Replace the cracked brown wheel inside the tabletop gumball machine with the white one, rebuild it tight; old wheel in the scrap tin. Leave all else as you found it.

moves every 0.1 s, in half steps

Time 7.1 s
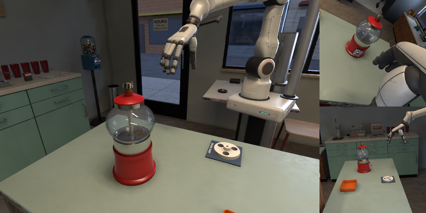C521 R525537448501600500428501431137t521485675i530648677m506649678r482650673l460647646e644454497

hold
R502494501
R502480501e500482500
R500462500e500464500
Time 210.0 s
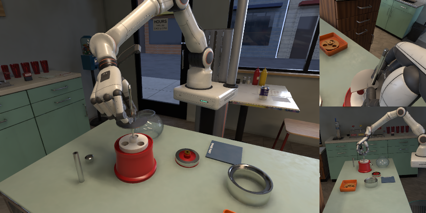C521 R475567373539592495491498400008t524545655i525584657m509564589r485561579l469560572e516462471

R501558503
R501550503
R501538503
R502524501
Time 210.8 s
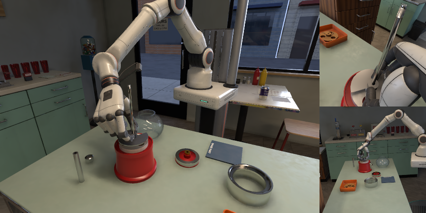C521 R475583373539592494491498400008t525545655i525584657m509564589r485561579l469560572e511467468

R502500501t501510496i502491496
Rt500503499i500497499
Rt500499500i500501500
Rt500499500
Rt500498500i500502500
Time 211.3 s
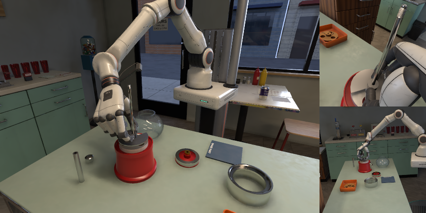C521 R475583373538592494491498400011t525543655i526586657m509564589r485561579l469560572e512467468

Rt500498500i499502500
Rt500494500i499508500m500499502r500499502l500499502
Rt499489502i498513500m500499508
Rt498489502i498514500m500497510r500497508l501497507
Rt498492501i498510500m500499510r500498506l501498504
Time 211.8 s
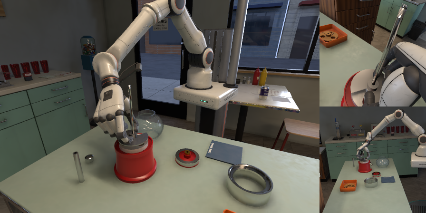C521 R475583373539592494491498400023t525535655i524596656m509562595r486560582l468558574e512467468

R501496503t498496499i499505500m500500507l501498507
R501480503t499499498i500501500m500501506r500499508l501499507
R501456503t500503500i500498500m500500503r500499507
R501426503t501508499i501492498m500500498r500500502l501500500
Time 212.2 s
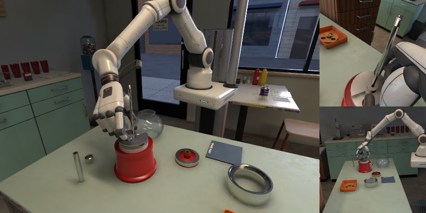C521 R475578373539592494491498400030t523531655i523602656m509562605r486557593l470555584e513465469

R501406503t500503500i500497500m500500501r500500501l501500501
R502392501t500501499i500499500m500500501
R502390501t501506498i501494499m500500498r500501498l500500498
R502390501t501503499i500498500m499500500r500501500l500500499
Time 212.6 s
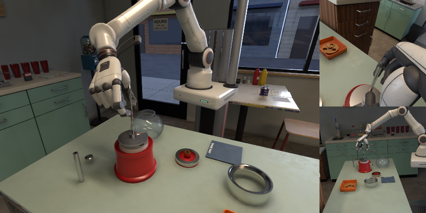C521 R475560373538592494491497400024t523535654i524598656m509562605r486557593l470555585e519458474

R507392500t501507499i501495499m500500497r500501498l500501498
R522408494501496498500t500497501i499503501m500500502r500500502l500500502
R538426490501492498500
R561464483500486500500
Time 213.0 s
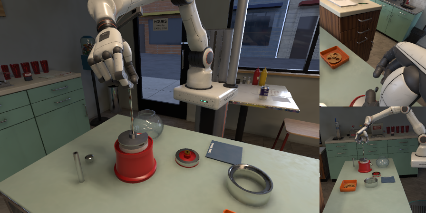C521 R479537372538592495493498400021t524537654i524596656m509562605r486557593l469556584e525454478

R579500477500482500500i500501501
R588532473500482500500l501500500
R587548475500482500500
R589556476500480500500
